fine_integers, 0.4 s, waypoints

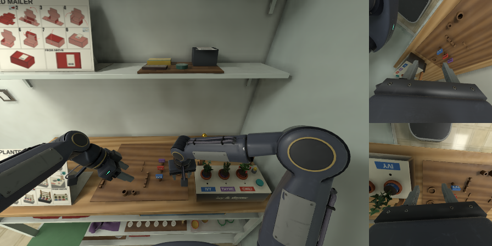R 386 10 174, 12 3 -99, -17 99 1, 57. L 348 227 266, 19 -41 -89, 79 60 -11, 63. Base. Camera 59 0 720, 81 -1 -59, -1 -100 0
38584,951,17366,-2548,30095,306,5750,34766,22698,26648,11939,24762,-4257,6260,0,0,0

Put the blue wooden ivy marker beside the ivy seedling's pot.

43137,12226,12028,-464,28360,76,5750,29624,36510,30498,8038,27383,-1861,6260,-1,0,0
